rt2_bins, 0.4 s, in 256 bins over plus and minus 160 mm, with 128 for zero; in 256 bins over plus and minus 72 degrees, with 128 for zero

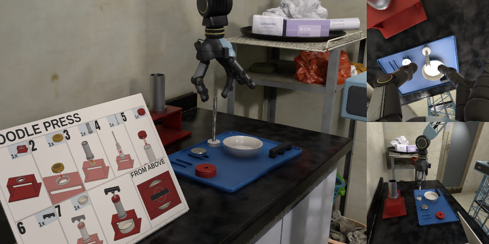R 684 -43 182, -1 -5 -100, -34 -94 5, 50, tips 0 -38 176, 30 125 157, 0 35 178, -30 123 158. Camera -167 1133 537, 61 -73 -30, -77 -64 1

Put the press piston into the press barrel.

0 128 128 108 128 128 128 201 128 130 128 128 128 127 128 126 128 128 128 128
